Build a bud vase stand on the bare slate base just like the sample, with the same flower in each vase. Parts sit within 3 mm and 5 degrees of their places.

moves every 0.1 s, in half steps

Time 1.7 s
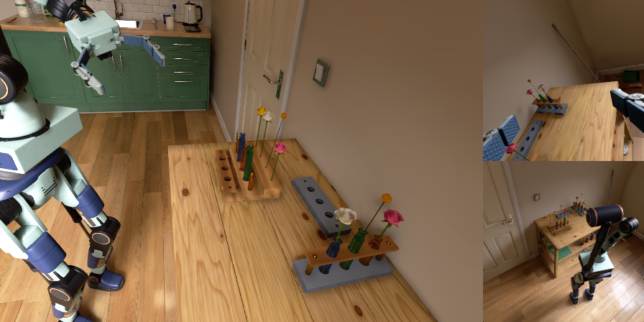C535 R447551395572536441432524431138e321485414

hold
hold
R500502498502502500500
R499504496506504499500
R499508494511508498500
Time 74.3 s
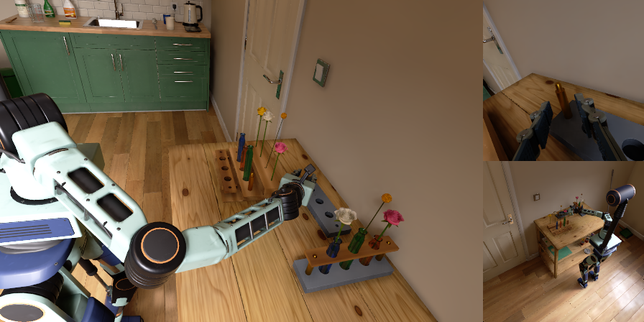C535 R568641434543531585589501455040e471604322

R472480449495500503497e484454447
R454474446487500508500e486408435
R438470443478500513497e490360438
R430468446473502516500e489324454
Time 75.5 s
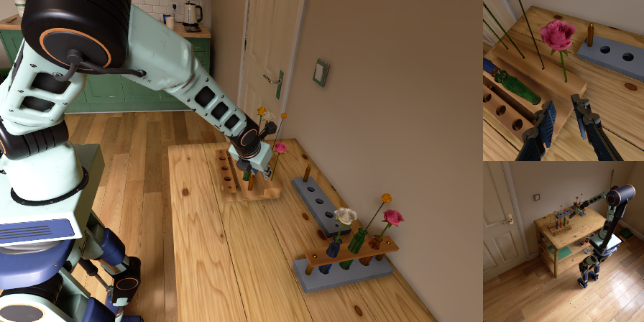C535 R523626416529582549585501447030e459513330

R435496524473502514500
R465508519482500511500
R488514514489500508500
hold
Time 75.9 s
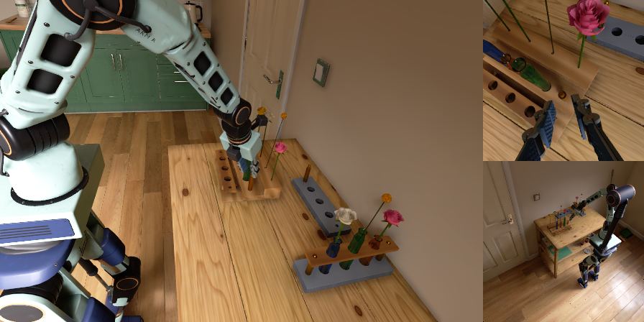C535 R517627420523590538585501447030e457504345

R500502502
R500500502
hold
R502502502
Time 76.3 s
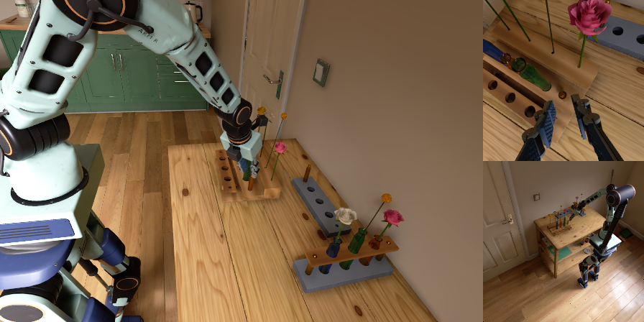C535 R517628420523590538585501447030e458504346

R503514507
R508528513
R511540518
R511544518
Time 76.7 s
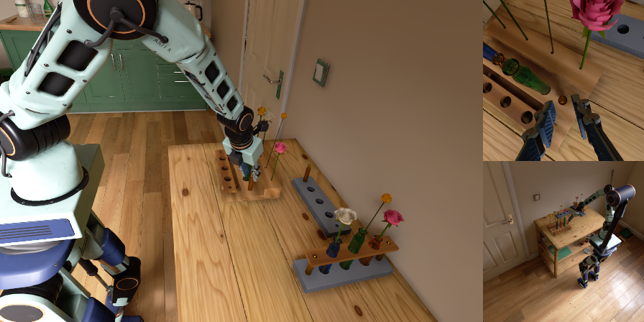C535 R519635423523590538585501447030e462507349

R509542518
R510532514
R505520509
R503510505
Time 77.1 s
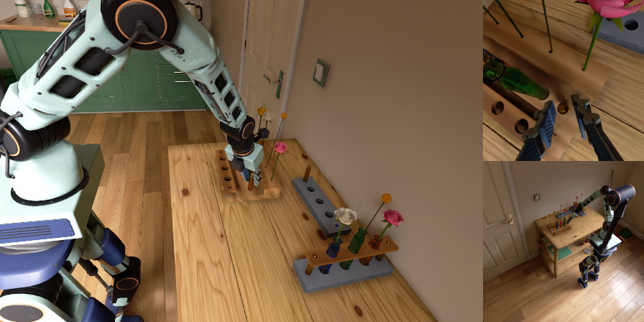C535 R520641426523590538585501447030e467511354

hold
hold
hold
R500500500500500500479
hold
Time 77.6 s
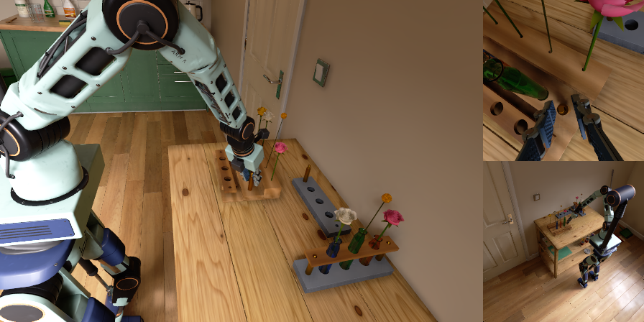C535 R520641426523590538585501447027e467511355

hold
hold
hold
hold
R500500500500500500493
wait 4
